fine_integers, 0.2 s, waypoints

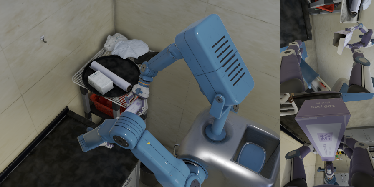R 509 -97 1115, 2 59 -81, -100 4 0, 51, tips 0 -36 145, 12 32 146, -12 32 147. L 515 71 1125, -2 -76 -64, -3 -64 77, 126, tips 0 75 145, 12 -74 147, -12 -74 147. Camera 24 720 2338, 32 -58 -75, -86 -51 3
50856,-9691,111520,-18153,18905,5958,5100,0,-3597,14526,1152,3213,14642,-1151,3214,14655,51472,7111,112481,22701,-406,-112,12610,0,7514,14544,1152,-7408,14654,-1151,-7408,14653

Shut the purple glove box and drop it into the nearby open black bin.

50885,-9681,111512,-18154,18906,5962,3604,0,-2661,14359,1152,2518,14542,-1151,2461,14544,51693,6900,110380,22664,-410,-74,12610,0,7515,14544,1152,-7409,14653,-1151,-7408,14653
